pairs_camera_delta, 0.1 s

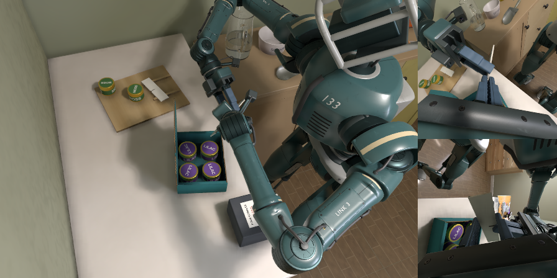R 70 -87 1050, 44 90 -5, 42 -25 -87, 35. L 64 -67 1018, 1 -20 98, 70 71 13, 3. Base. Camera 961, 4 -59 -80

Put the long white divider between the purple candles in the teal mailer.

R: position x=-1 y=-1 z=+0 rotation rx=-0.3 ry=+0.1 rz=+0.0 grip=-8 | L: position x=+1 y=+1 z=+0 rotation rx=-0.2 ry=+0.1 rz=+0.0 grip=-3
